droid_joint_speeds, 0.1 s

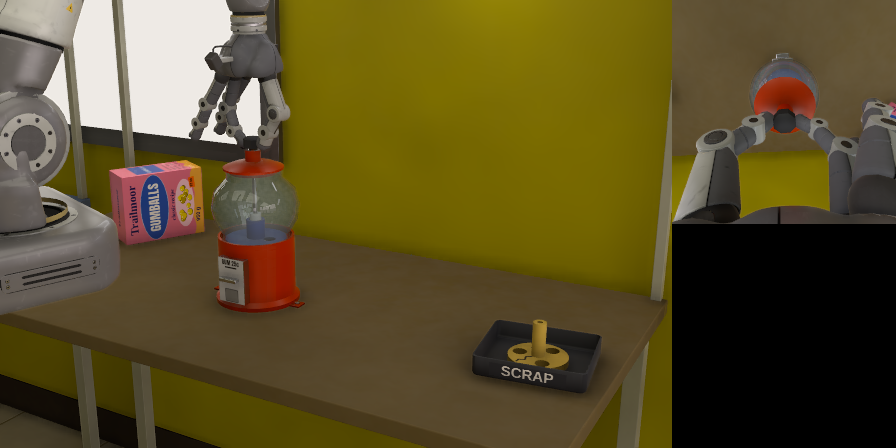R joints -5 19 22 103 -27 69 -95, 534 199 291, 0 0 -100, -26 97 0, 25, tips 0 -25 175, 30 108 170, 0 23 178, -30 107 170. Torso joints 729. Camera -275 -1084 591, 58 76 -29, 79 -61 -1

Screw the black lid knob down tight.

[-0.25, -0.03, -0.30, 0.00, 0.13, -0.01, 1.83, 0.93, 0.000, 0.000, 0.000, 0.000, -0.015, 0.014, 0.000, 0.000, 0.000, 0.000, -0.024, 0.014, 0.000]
